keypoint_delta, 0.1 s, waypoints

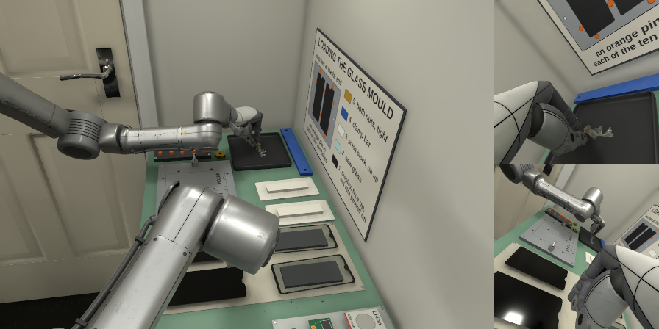R -9 518 445, 0 99 12, 2 -12 99, 0, tips 22 47 87, 19 51 134, 7 47 80, -11 44 72. L 37 587 939, 20 95 23, -63 30 -72, 0, tips 17 -42 135, 18 -57 136, 7 -48 68, -11 -47 60. Base. Camera 611, 1 58 81, 100 -2 0

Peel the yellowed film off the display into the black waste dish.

R499500500501500496501499505t500501500i500501501m500500500r500500500 L500502500497502497503499503t502480493i504521491m500500501r500500500 B500500500
